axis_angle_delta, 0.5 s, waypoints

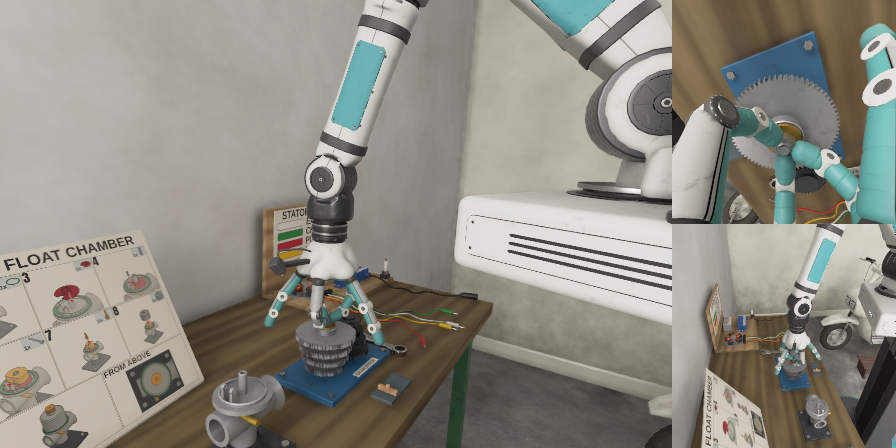R 422 191 103, 0 -1 -100, 57 -82 0, 14, tips 0 -15 133, 93 -30 144, 9 11 132, -8 13 133, -99 -32 140. Base. Camera -99 594 400, 77 -61 -18, -62 -79 4

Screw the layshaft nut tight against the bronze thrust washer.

position: -0.4 0.2 0.0; rotation: 0.00 0.00 -1.00 61.6; gripper: 0.0; thumb: 0.0 2.0 -1.8; index: -0.4 0.1 0.2; middle: -1.4 -1.3 -1.7; ring: 0.9 -1.9 -1.7; little: 1.0 0.4 0.4
base: 0.0 0.0 0.0
